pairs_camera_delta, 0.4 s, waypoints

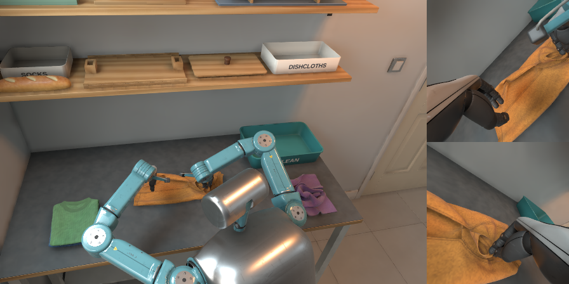R -37 204 1486, -7 76 64, 38 -58 72, 0, tips 9 46 123, 21 43 123, 2 54 127. L -261 189 1381, -6 76 64, 9 65 -76, 21, tips 15 -29 124, 21 -64 126, 4 -65 126. Base. Camera 1950, 7 -76 -64

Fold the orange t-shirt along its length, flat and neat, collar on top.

R: position x=+0 y=+0 z=+0 thumb thumb_x=+10 thumb_y=+30 thumb_z=-17 index index_x=-3 index_y=-19 index_z=-11 middle middle_x=+3 middle_y=-17 middle_z=-9 | L: position x=-20 y=-4 z=+17 grip=+1 thumb thumb_x=+0 thumb_y=+0 thumb_z=+0 index index_x=+0 index_y=+0 index_z=+0 middle middle_x=+0 middle_y=+0 middle_z=+0 | base forward=+0 left=+0 turn_left=+0.0
